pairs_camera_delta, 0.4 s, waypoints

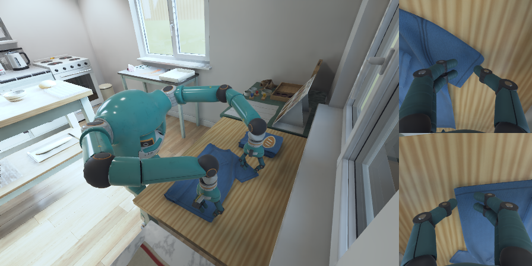R 37 299 710, 5 83 55, -82 -28 50, 30, tips 0 -24 145, 12 23 146, -12 23 147. L 247 168 886, 4 83 56, 82 29 -49, 29, tips 0 24 146, 12 -23 147, -12 -22 146. Base. Camera 687, -5 -83 -56

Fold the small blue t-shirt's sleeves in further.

R: position x=-2 y=+18 z=+15 rotation rx=+0.5 ry=+0.0 rz=-0.1 grip=+1 thumb thumb_x=+0 thumb_y=+0 thumb_z=+0 index index_x=+0 index_y=+0 index_z=+0 middle middle_x=+0 middle_y=+0 middle_z=+0 | L: position x=+1 y=+18 z=+14 rotation rx=-0.1 ry=+0.3 rz=-0.4 grip=+1 thumb thumb_x=+0 thumb_y=+0 thumb_z=+0 index index_x=+0 index_y=+0 index_z=+0 middle middle_x=+0 middle_y=+0 middle_z=+0 | base forward=+0 left=+0 turn_left=+0.0
